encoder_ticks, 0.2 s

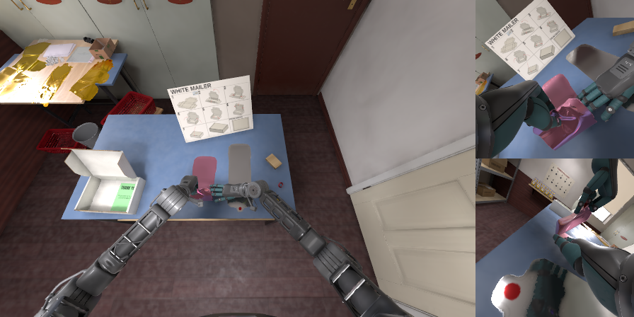R joints 15 13 -46 77 63 -47 -63, 412 54 749, 3 20 -98, 14 97 20, 29, tips 56 104 75, 26 143 97, 4 153 102, -18 145 98. L joints -2 38 -31 123 10 -76 43, 408 191 878, -11 1 -99, -99 2 11, 0, tips 15 -40 125, 16 -54 126, 6 -45 64, -10 -42 57. Torso joints 450. Base. Head 0 64. Camera 222 0 1594, 44 0 -90, 0 -100 0
2213,2194,1524,2919,2762,1512,1329,29,56,104,75,26,143,97,4,153,102,-18,145,98,2030,2479,1693,3451,2161,1183,2539,0,15,-40,125,16,-54,126,6,-45,64,-10,-42,57,450,0,0,2048,2047,2775

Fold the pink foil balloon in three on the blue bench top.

2216,2193,1518,2916,2745,1504,1346,14,56,104,75,27,144,97,5,144,112,-18,145,98,2133,2430,1688,3348,2271,1095,2478,1,15,-50,122,18,-43,122,6,-44,64,-10,-42,57,450,0,0,2048,2047,2775
